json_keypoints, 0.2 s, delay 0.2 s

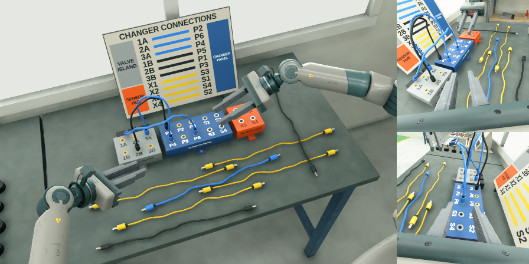R 727 21 106, 15 87 -47, 98 -18 0, 45. L 639 337 141, 30 -82 -49, -94 -35 0, 24. Base. Camera 43 413 1053, 55 -25 -80, -46 -89 -4
{"right": {"points": [708.2, -82.9, 162.6, 694.5, 26.8, 105.8, 758.6, 15.4, 105.6]}, "left": {"points": [602.9, 435.6, 198.9, 618.4, 329.6, 140.6, 659.6, 344.8, 140.5]}, "base": [0.0, 0.0, 0.000]}

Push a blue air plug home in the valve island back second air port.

{"right": {"points": [700.2, -121.0, 184.9, 683.1, -11.0, 128.1, 752.4, -22.8, 127.8]}, "left": {"points": [603.1, 436.0, 198.6, 618.6, 330.0, 140.3, 659.9, 345.2, 140.1]}, "base": [0.1, 0.2, 0.000]}
